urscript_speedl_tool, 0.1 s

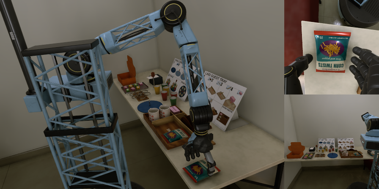R 197 766 822, -1 100 0, -39 0 92, 110, tips 0 -66 176, 30 67 178, 0 67 178, -30 66 178. Base. Camera 822, -5 40 91, 99 12 0

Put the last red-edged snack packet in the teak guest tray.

speedl(in_tool([0.009, 0.001, 0.089, 0.00, 0.00, 0.00]), a=5)
rq_move(98)
set_thumb([0.000, 0.000, 0.000])
set_index([0.000, -0.031, 0.000])
set_middle([0.000, -0.027, 0.000])
set_ring([0.000, -0.031, 0.000])
set_base([0.000, 0.000, 0.00])
